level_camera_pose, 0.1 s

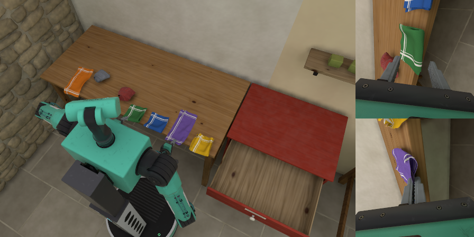R -79 1571 775, 43 39 81, -18 92 -35, 2. L -413 1520 904, 38 57 73, -25 82 -51, 59. Base. Camera 2385, -3 85 52, 100 4 0
R480893444543539581482592465002 L397880476538557573475582449059 B500500500

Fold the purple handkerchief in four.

R478890440542543580480590462004
